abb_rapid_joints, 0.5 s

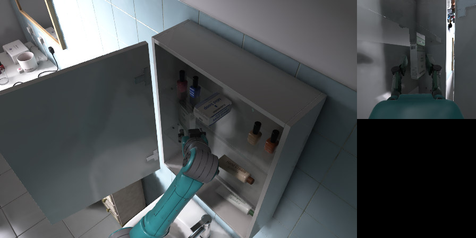R joints 21 82 68 61 -108 -30, 1059 -82 1443, 53 69 -50, -80 60 0, 46. Camera 607 -542 2203, 45 51 -73, 74 -67 -1
MoveAbsJ [20.9,82.0,68.2,61.0,-108.1,-30.4], vmax, fine, tool0;
g_MoveTo 45.6;

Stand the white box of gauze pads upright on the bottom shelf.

MoveAbsJ [19.5,82.1,67.2,59.5,-107.0,-30.6], vmax, fine, tool0;
